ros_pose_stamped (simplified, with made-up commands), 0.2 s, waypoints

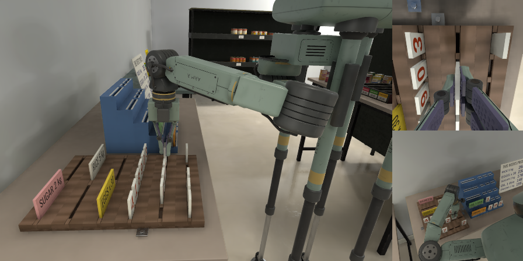R 585 127 67, 0 0 -100, -100 0 0, 5. Base. Camera 540 790 400, -6 -92 -38, -100 6 3
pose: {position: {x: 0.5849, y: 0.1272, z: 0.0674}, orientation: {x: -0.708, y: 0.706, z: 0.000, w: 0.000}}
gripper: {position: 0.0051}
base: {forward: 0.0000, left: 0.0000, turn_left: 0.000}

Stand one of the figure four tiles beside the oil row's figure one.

pose: {position: {x: 0.5867, y: 0.1139, z: 0.1166}, orientation: {x: -0.708, y: 0.706, z: 0.000, w: 0.001}}
gripper: {position: 0.0000}
